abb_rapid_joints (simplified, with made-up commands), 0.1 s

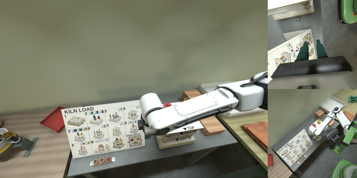R joints 51 84 -117 130 68 -74 2, 719 35 974, 0 0 -100, -99 15 0, 28. Torso joints 557. Base. Camera 522 169 1485, 71 -23 -67, -31 -95 0
MoveAbsJ [50.9,84.1,-116.7,130.1,67.8,-74.2,2.3], v10, fine, tool0;
g_MoveTo 28.0;
Set_torso [557.0];
Set_base [0.0,0.0,0.0];

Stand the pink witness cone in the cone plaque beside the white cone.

MoveAbsJ [44.1,79.7,-117.3,126.7,64.8,-75.2,7.0], v400, fine, tool0;
Set_base [-0.1,-0.1,0.0];
